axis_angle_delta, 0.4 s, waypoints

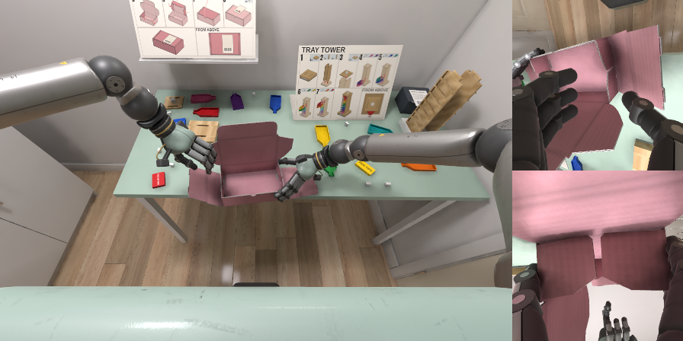R 537 -79 840, -6 81 -58, -100 -5 2, 126, tips 0 -72 146, 23 76 146, 0 82 143, -23 80 144. L 503 165 971, -10 -44 -89, 20 87 -45, 49, tips 0 37 145, 23 -31 147, 0 -30 147, -23 -30 147. Base. Head 0 56. Camera 127 0 1501, 56 0 -83, 0 -100 0

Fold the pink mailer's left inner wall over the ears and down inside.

right position: -0.1 -0.1 -0.2; rotation: -0.70 -0.71 -0.05 0.2; gripper: 12.1; thumb: 0.0 2.6 0.6; index: 0.0 -1.8 0.6; middle: 0.0 -0.7 0.3; ring: 0.0 -0.7 0.3
left position: 1.0 8.1 -3.1; rotation: -0.77 0.10 0.63 17.3; gripper: 4.5; thumb: 0.0 -0.4 -0.1; index: 0.0 0.0 0.0; middle: 0.0 0.0 0.0; ring: 0.0 0.0 0.0
base: 0.0 0.0 0.0
